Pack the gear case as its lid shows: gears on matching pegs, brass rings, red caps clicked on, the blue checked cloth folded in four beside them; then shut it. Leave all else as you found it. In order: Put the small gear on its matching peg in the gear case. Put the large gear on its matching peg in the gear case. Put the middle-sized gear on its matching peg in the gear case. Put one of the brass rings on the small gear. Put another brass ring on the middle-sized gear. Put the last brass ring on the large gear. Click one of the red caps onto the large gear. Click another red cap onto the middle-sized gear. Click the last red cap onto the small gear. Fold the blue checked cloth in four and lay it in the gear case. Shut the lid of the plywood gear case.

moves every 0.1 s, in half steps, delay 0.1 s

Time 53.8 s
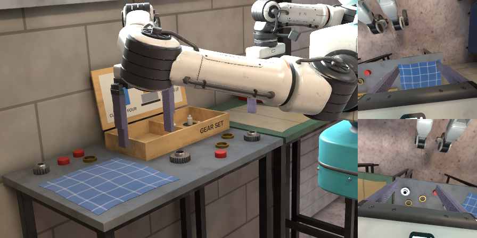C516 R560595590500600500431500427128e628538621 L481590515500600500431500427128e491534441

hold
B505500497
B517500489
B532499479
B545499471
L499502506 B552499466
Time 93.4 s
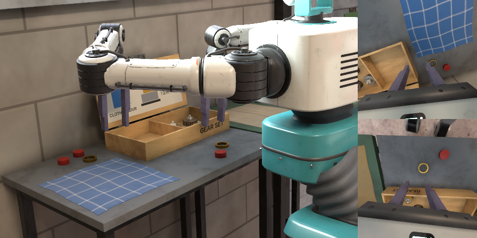C516 R525614611491599512422500437057e598546638 L451604589494600507420500440056e457550510

R525536447505508504500e489502495
R512528471e494510499
R503516491e497510499
R500506500
R500502500
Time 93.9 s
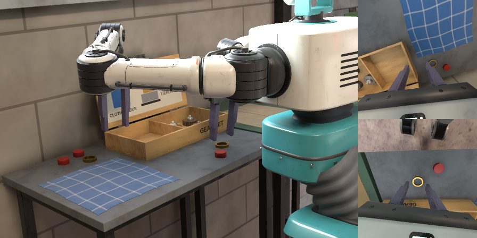C516 R528620604490598515420500440057e596547638 L451604589494600507420500440056e457550510

hold
R500500500
R500502500
R498514501
R497524499
R499528498
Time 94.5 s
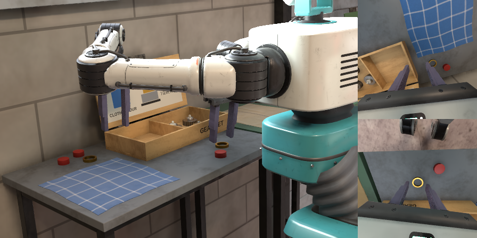C516 R528623603490598514420500440057e596549638 L451604589494600507420500440056e457550510

R500524500
R500514500
hold
hold
R500500500500500500460
R501500502500500500460
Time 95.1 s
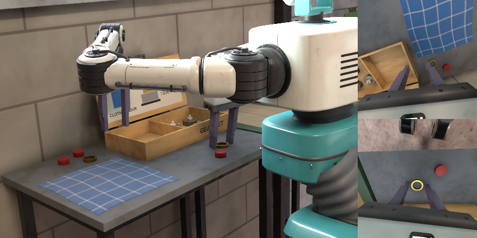C516 R528626603490598514420500440057e595551638 L451604589494600507420500440056e457550510

R501500502500500500460
R500500500500500500460
R500500500500500500490
R500500500500500500490
R500496500500500500490
R498478501
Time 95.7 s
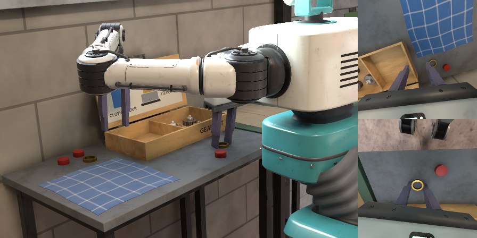C516 R528626603490598514420500440040e596551638 L451604589494600507420500440056e457550510

R497456507
R491434526
R481426547
R470442570
R463466589
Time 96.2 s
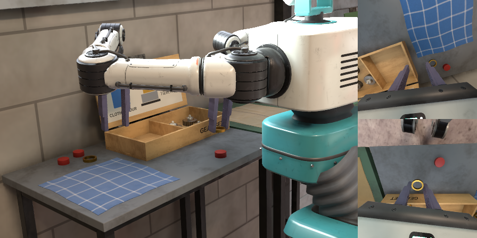C516 R525611611490598514420500440040e598543638 L451604589494600507420500440056e457550510

R462484598
R460492599
R459496597
R459496597
R459496597
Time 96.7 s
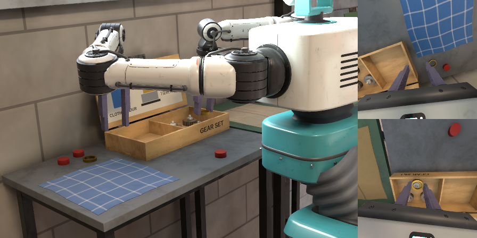C516 R514607638490599513420500440040e595544637 L451604589494600507420500440056e457550510

R459496597
R465504584
R471512565
R482516538
R493518512
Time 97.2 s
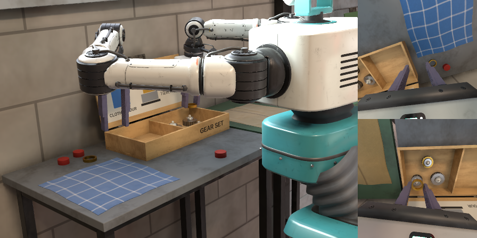C516 R505608660490599513420500440040e584546630 L451604589494600507420500440056e457550510

R498516501
R500510500
hold
R499502498
hold
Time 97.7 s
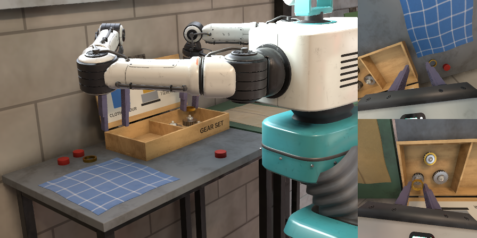C516 R505611661490598514420500440040e584548631 L451604589494600507420500440056e457550510

hold
R500516500
R500530500
R500530500
R500522500
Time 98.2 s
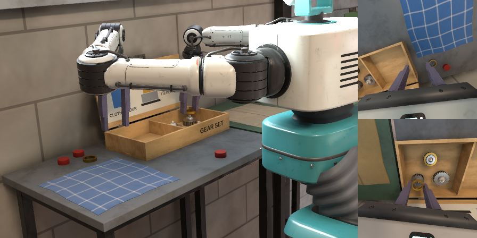C516 R505616661490598514420500440040e584550631 L451604589494600507420500440056e457550510

R500520500
R500518500500500500512
R500512500
hold
hold
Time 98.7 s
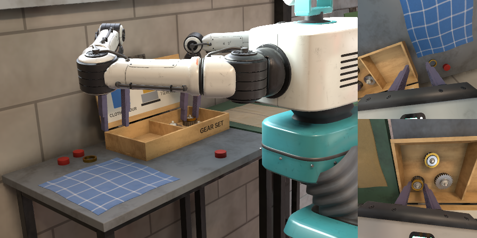C516 R505620661490598514420500440040e584552631 L451604589494600507420500440056e457550510

R500500500
hold
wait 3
R502478499 L482512498
R506456498 L461524495
R522436490 L437538489
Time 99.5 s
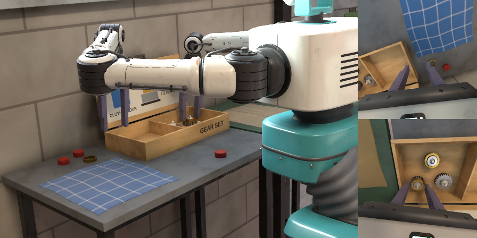C516 R505617661490598514420500440052e585550631 L448606589494600507420500440056e457551510

R543428478 L425548488
R567442470 L430552489
R584466461 L444548492
R594486457 L469534497
R595498456 L490518499
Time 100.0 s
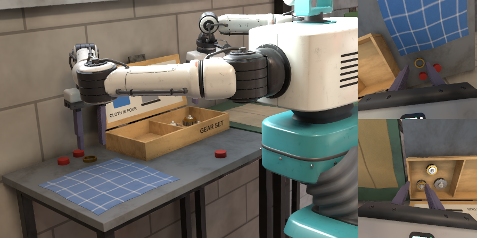C516 R522603653489598515420500440052e607542641 L431619586495600507420500440056e457556510

R597502454
R597502454 L500502500
R597500454
R595500456e584498504
R593502455e581498499
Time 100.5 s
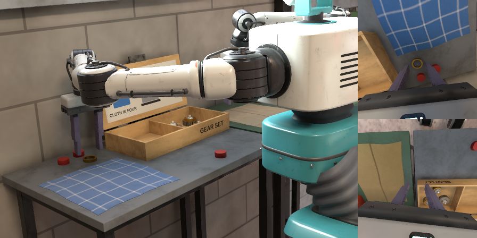C516 R551602639489598515420500440052e632542645 L431620586494600507420500440056e457556509

R588504458e576502495
R565508468e556504494
R540510481
R518508491
hold
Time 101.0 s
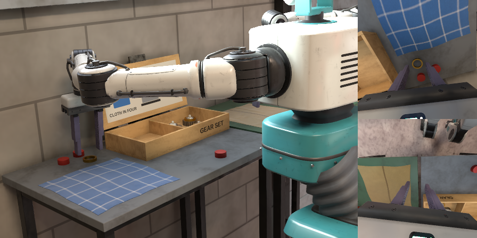C516 R566604632489598515420500440052e645543644 L431620586494600507420500440056e457556509

hold
hold
L500512500
L500526500
L499530498
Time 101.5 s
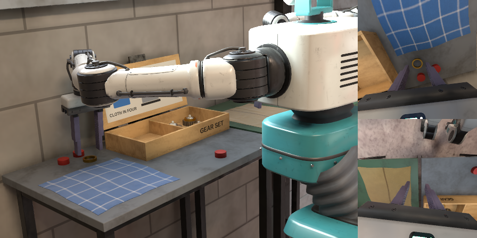C516 R566604632490598514420500440052e645543644 L431622586494600507420500440056e457557509

L500524500e500502500
L500514500
hold
hold
L500500500500500500460
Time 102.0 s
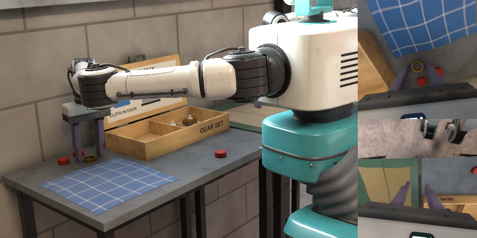C516 R566604632490598514420500440052e645543644 L431626586494600507420500440056e457558509

L500500500500500500460
L500500500500500500460
hold
L500500500500500500460
hold
L500496500
L500478500
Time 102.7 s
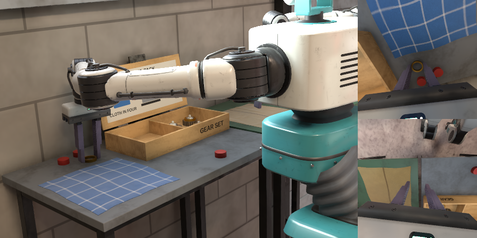C516 R566604632490598514420500440052e645543644 L431626586494600507420500440039e457558509

L501452502
L511428505
L524418515
L550442536
L574476557e511482548
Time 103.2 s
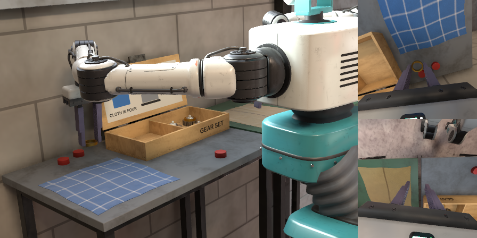C516 R566604632490598514420500440052e645543644 L437609590494600508420500440039e458552512

L580494569
L578496573
L576498574
L575498577
L575496577
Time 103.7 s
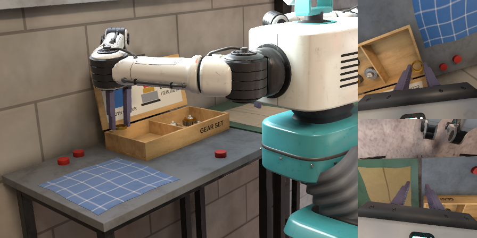C516 R566604632490598514420500440052e645543644 L456608608494600507420500440039e464550531

L575496577e543490572
L575496577
L575496577
L574498575
L573498574
